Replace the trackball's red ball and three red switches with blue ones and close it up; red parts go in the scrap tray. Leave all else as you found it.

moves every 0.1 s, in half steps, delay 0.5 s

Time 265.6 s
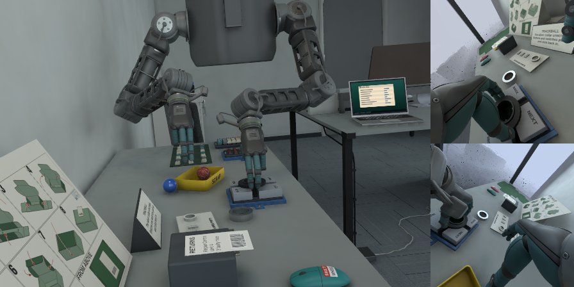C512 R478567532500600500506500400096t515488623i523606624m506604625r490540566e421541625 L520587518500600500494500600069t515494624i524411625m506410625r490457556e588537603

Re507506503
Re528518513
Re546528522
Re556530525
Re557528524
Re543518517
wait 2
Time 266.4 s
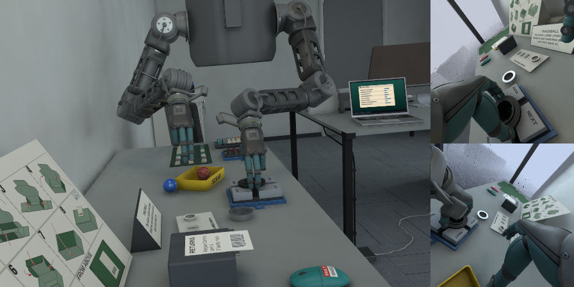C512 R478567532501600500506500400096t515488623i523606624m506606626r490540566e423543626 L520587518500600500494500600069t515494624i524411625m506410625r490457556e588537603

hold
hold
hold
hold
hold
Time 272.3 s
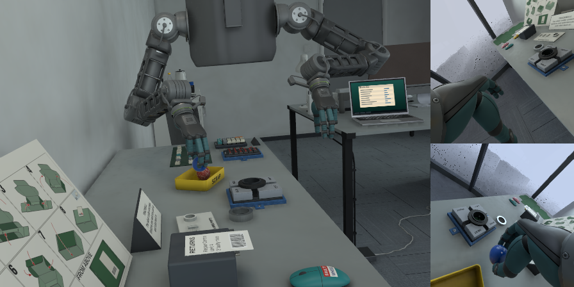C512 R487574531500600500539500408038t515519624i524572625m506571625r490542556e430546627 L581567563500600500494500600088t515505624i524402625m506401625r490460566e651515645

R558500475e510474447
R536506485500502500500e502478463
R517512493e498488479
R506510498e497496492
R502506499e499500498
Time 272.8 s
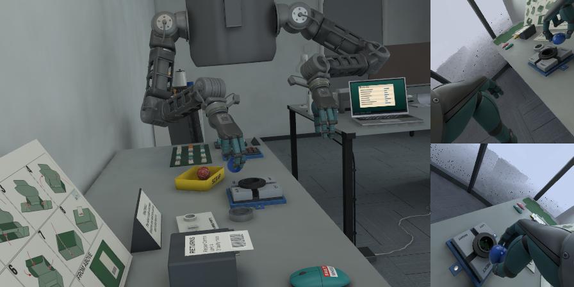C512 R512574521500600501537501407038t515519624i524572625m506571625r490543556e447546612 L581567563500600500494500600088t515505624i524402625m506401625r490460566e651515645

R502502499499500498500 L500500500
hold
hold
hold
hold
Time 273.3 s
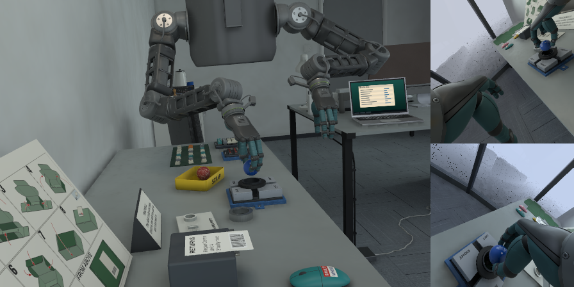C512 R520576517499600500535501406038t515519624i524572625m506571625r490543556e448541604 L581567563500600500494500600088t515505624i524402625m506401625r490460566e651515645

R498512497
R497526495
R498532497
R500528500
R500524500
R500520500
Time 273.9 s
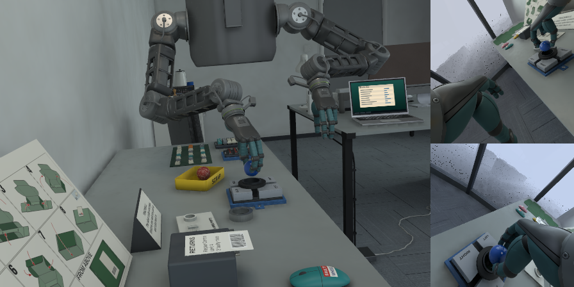C512 R521576517500600500535500406038t515519624i524572625m506571625r490543556e448541604 L581567563500600500494500600088t515505624i524402625m506401625r490460566e651515645

hold
hold
R498506501i500495499m500496500
hold
R500500500500500500500
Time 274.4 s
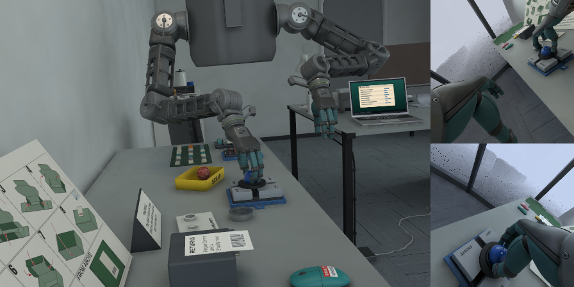C512 R520584517500600500535500406038t515519624i524572625m506571625r490543556e449542605 L581567563500600500494500600088t515505624i524402625m506401625r490460566e651515645

hold
hold
hold
R500500500
hold
hold
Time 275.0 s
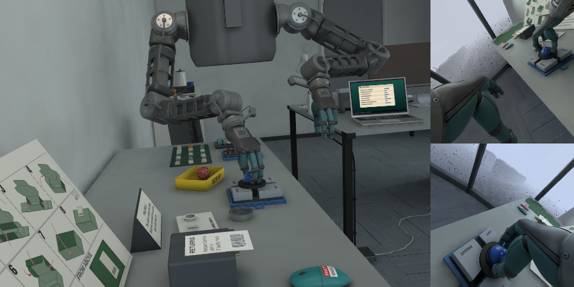C512 R520584517500600499535499406038t515518624i524571625m506570625r490543556e449542605 L581567563500600500494500600088t515505624i524402625m506401625r490460566e651515645

Rt502514498
Rt502513498i499495499
Rt501506499i499497499m500498499
Rt499500500i501500500m500501500
Rt499497500i500502500m500502500
Rt499496500i500504500m500505500
Rt500490500i499511500m500514500r500499503
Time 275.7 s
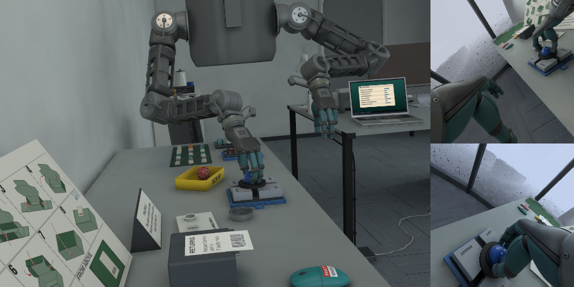C512 R520584517500600499535499406038t515518624i524572625m506570625r490543556e449542605 L581567563500600500494500600088t515505624i524402625m506401625r490460566e651515645

Rt500492500r500498506
Rt500496500m500508500r500497507
Rt500501500r500499506
R500492500r500500504
R500482500501500502500r500500503
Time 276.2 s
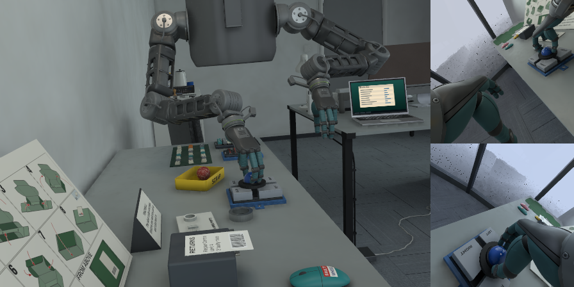C512 R520584517500600499535499406043t515515625i524574625m506572625r490543556e449542605 L581567563500600500494500600088t515505624i524402625m506401625r490460566e651515645

R496468491
R493452478
R487456451500498500500
R480474424500494500500e498458443
R475492406500494500500m500499500e498448432
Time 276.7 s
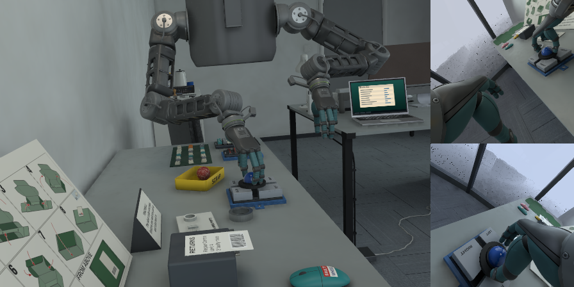C512 R520583517500600500535499406059t515510625i524583625m506584625r490540564e449542605 L581567563500600500494500600088t515505624i524402625m506401625r490460566e651515645

R471496399500494500500e508446437
R475510406502494499500
R480526412499494498500
R484548436
R492566470
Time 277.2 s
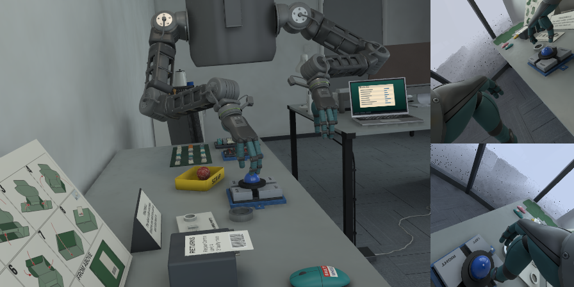C512 R518575508500600500537500407059t515510625i524583625m506584625r490540566e449537598 L581567563500600500494500600088t515505624i524402625m506401625r490460566e651515645

R498568494500500500500
R502552503
R500528500
R500514500
R500506500
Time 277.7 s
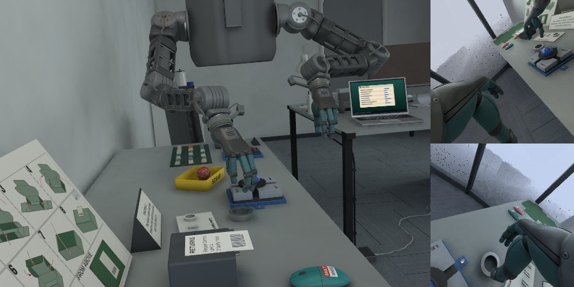C512 R511579484500600500542500409058t515510625i524583625m506583625r490540566e455525584 L581567563500600500494500600088t515505624i524402625m506401625r490460566e651515645

hold
hold
hold
hold
Rt500493500i500507500m500508500
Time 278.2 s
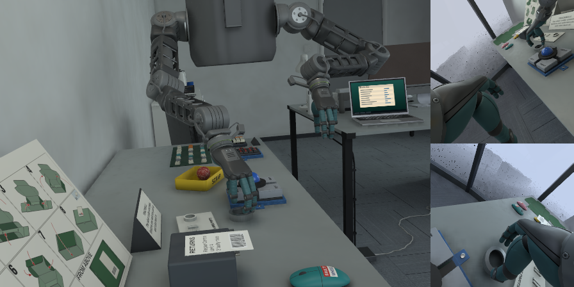C512 R511590484500600500542500409058t515510625i524583625m506583625r490540566e460525584 L581567563500600500494500600088t515505624i524402625m506401625r490460566e651515645

hold
Ri500506500
hold
R500502500
R498514501
R497524502
R497526502
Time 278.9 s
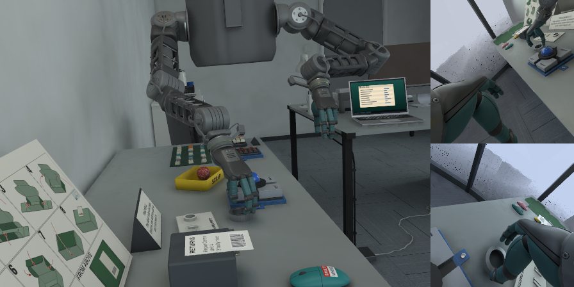C512 R511591484500600500542500409068t515506625i524589625m506589625r490540566e460525584 L581567563500600500494500600088t515505624i524402625m506401625r490460566e651515645

R498520501
R500512500
hold
hold
hold
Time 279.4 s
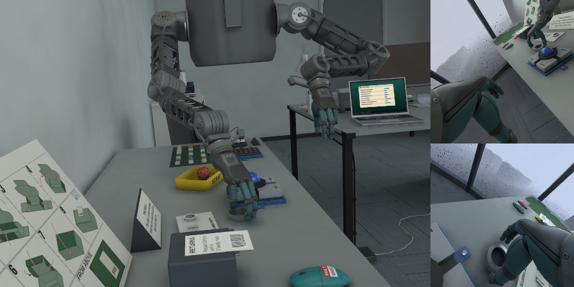C512 R510594484500600500542500409073t515503625i524590625m506591625r490540566e460525584 L581567563500600500494500600088t515505624i524402625m506401625r490460566e651515645

hold
Rt500504500i500495500m500495500
hold
Rt500504500i500495500m500495500
Rt500504500i500495500m500495500
Ri500495500m500495500
Rt500504500i500495500m500495500
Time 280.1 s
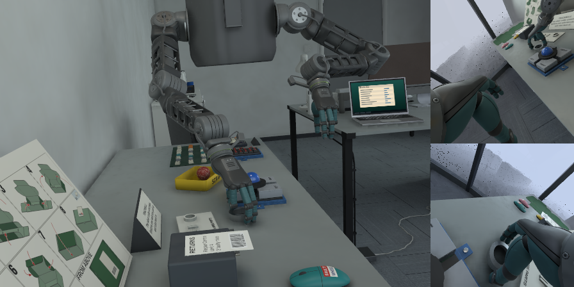C512 R510596484500600500542500409073t515503625i524590625m506591625r490540566e462525584 L581567563500600500494500600088t515505624i524402625m506401625r490460566e651515645

Rt500504500i500495500m500495500
Rt500504500i500495500m500495500
Rt500499500i501500500m500495500
Rt500505500i500498500m500498500
Rt501514499i499495500m500496499r500501498
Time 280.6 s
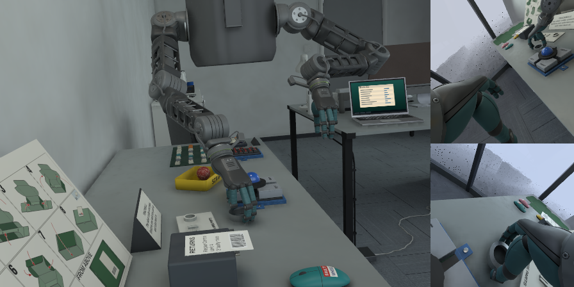C512 R510596484500600500542500409058t515509625i524582625m506582625r490540566e462525584 L581567563500600500494500600088t515505624i524402625m506401625r490460566e651515645

Rt501523497i499490499m500492498r500500497
Rt501523496i499490498m500491497
Rt501523496i499487498m500488497r500500497
R500496500r500500497
R500482500
R500464500r500501497
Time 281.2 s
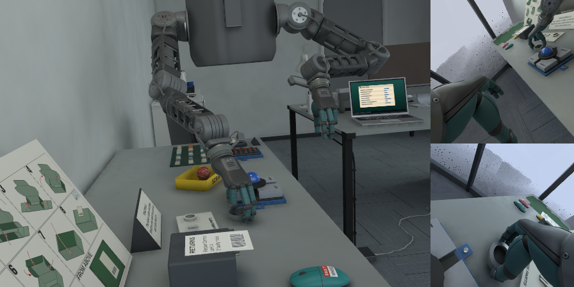C512 R510596484500600500542500409053t515511625i524579626m506579626r490541565e462525584 L581567563500600500494500600088t515505624i524402625m506401625r490460566e651515645

R500440500
R499424503500494500500
R505426518500472500500r500501497
R510444532500448500500
R512470543500432500500
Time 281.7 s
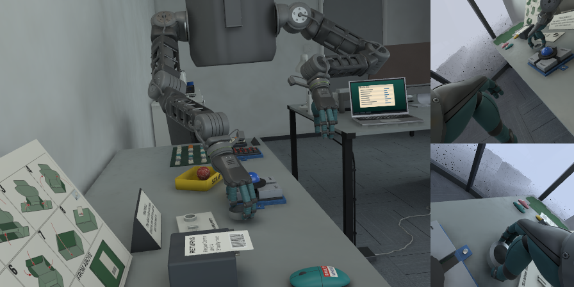C512 R510594484500600500542500409052t515512624i524579625m507578625r490540560e461525584 L581567563500600500494500600088t515505624i524402625m506401625r490460566e651515645

R514486546502428499500
R514496546502426499500
R516498545500426500500
R514498546500428500500
R514498546502428499500
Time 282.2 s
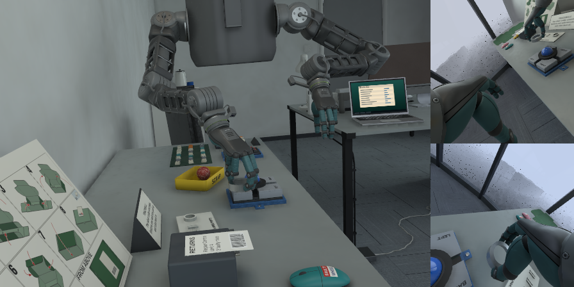C512 R512577488500600500563500422052t515512624i524579625m507578625r490542556e453525585 L581567563500600500494500600088t515505624i524402625m506401625r490460566e651515645

R514498546502428499500
R516498545500426500500
R514498546501426502500
R514496546501428502500
R513496542502434499500
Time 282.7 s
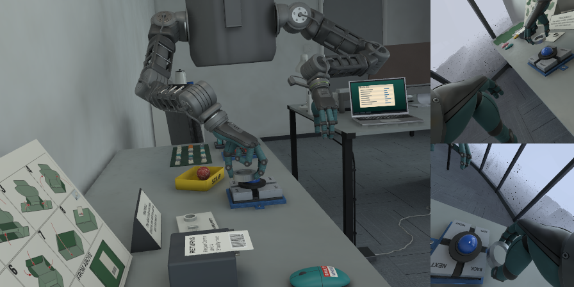C512 R515576501500600500597500476052t515512624i524579625m507578625r490542556e451523583 L581567563500600500494500600088t515505624i524402625m506401625r490460566e651515645

R513500537502442499500
R508502526500458500500
R504506517501476502500
R500506507501490502500
R501504502500496500500
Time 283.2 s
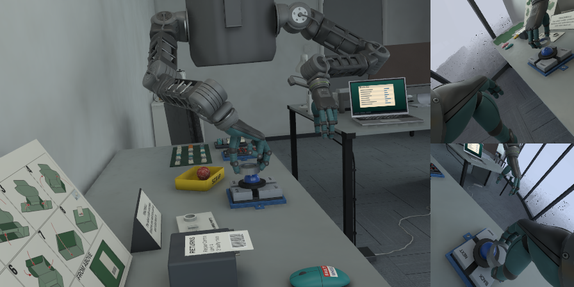C512 R519575512500600500592500540052t515512624i524579625m507578625r490542556e459517578 L581567563500600500494500600088t515505624i524402625m506401625r490460566e651515645

hold
R500500500t503523496m499488497r500501500
hold
hold
hold
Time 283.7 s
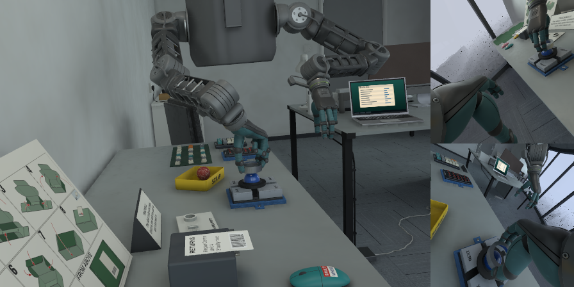C512 R521576517500600500578500563052t515512624i524579625m507578625r490542556e465513576 L581567563500600500494500600088t515505624i524402625m506401625r490460566e651515645

R500512500
R500524500
R501528502t500523496
R498526501
R498522501
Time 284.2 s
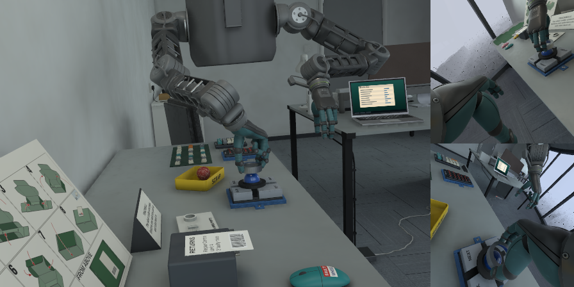C512 R521576517500600500577500563052t516512624i524579625m506578625r490543556e465513576 L581567563500600500494500600088t515505624i524402625m506401625r490460566e651515645

R500518500500504500500
R502510499500524500500
R499506498500550500500e430552525
R497504499498578501500
R497504499498596501500
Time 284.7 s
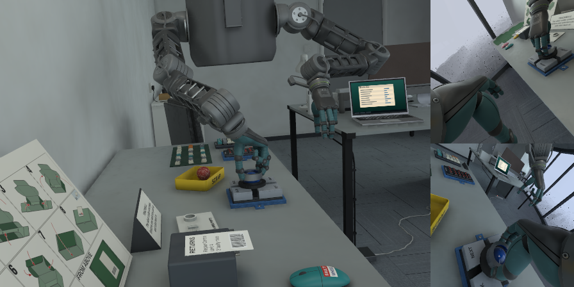C512 R521582518500600500577500563052t515512624i524579625m506578625r490543556e468513576 L581567563500600500494500600088t515505624i524402625m506401625r490460566e651515645

R498504501500604500500
R498504501499606498500
R498504501499606498500
R498504501500606500500
R498506501500606500500e509546559
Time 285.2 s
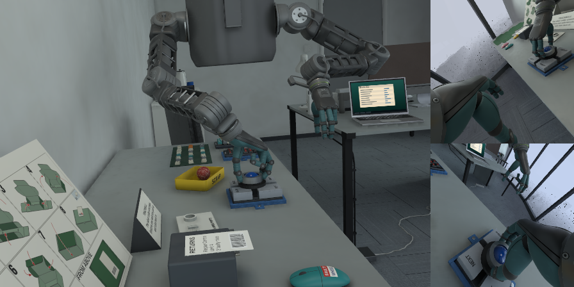C512 R521584517499600500596501527052t515512624i524579625m506578625r490543556e457522581 L581567563500600500494500600088t515505624i524402625m506401625r490460566e651515645

R499504503500606500500
R499504503500606500500
R501506502498606501500
R501506502498608501500e576516524
R502504503500608500500e562494488
